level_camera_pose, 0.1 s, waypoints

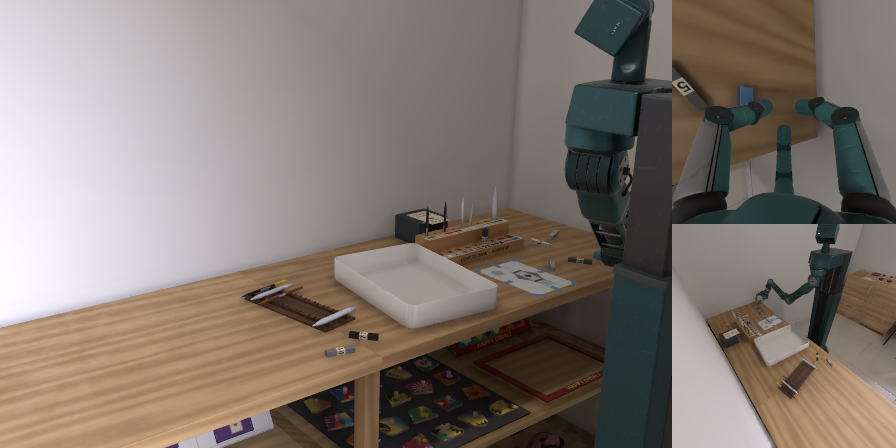R 787 665 2049, 14 70 70, 95 -29 10, 32, tips 0 -24 152, 21 12 153, -21 12 153. Base. Camera 747, 0 30 95, 100 0 0
R697666762514570570595471510032t500500500i500500500m500500500 B500500500

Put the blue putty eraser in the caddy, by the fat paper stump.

R695667761504576565598509484032
